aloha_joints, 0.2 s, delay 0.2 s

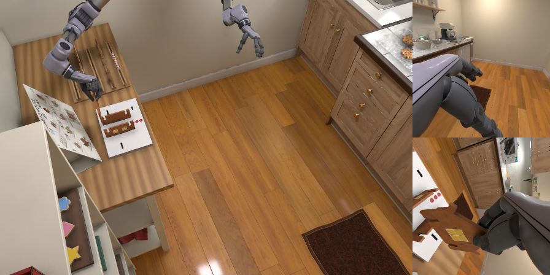R joints 17 55 86 101 -83 -117, 518 -462 271, 60 15 -79, -24 97 0, 2, tips 15 38 124, 21 55 125, 5 55 125, -12 43 56, -28 41 51. L joints -52 8 138 -35 -28 90, 297 300 244, 63 -29 -72, -63 -74 -25, 96, tips 15 12 123, 26 -105 124, 5 -106 125, -16 -106 122, -40 -102 103. Torso joints 713. Base. Camera 1637 -114 1425, -58 8 -81, 15 99 -1
[-0.907, 0.138, 2.407, -0.615, -0.488, 1.578, 1.00, 0.015, 0.012, 0.123, 0.026, -0.105, 0.124, 0.005, -0.106, 0.125, -0.016, -0.106, 0.122, -0.040, -0.102, 0.103, 0.305, 0.956, 1.497, 1.757, -1.456, -2.041, 0.02, 0.015, 0.038, 0.124, 0.021, 0.055, 0.125, 0.005, 0.055, 0.125, -0.012, 0.043, 0.056, -0.028, 0.041, 0.051, 0.713, 0.000, 0.000, 0.000]

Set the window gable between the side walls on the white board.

[-0.908, 0.140, 2.407, -0.615, -0.488, 1.580, 1.00, 0.015, 0.012, 0.123, 0.026, -0.105, 0.124, 0.005, -0.106, 0.125, -0.016, -0.106, 0.122, -0.040, -0.102, 0.103, 0.295, 0.919, 1.450, 1.743, -1.474, -2.095, 0.00, 0.017, 0.053, 0.119, 0.020, 0.045, 0.122, 0.005, 0.048, 0.121, -0.012, 0.043, 0.056, -0.028, 0.041, 0.050, 0.713, 0.000, 0.000, 0.000]
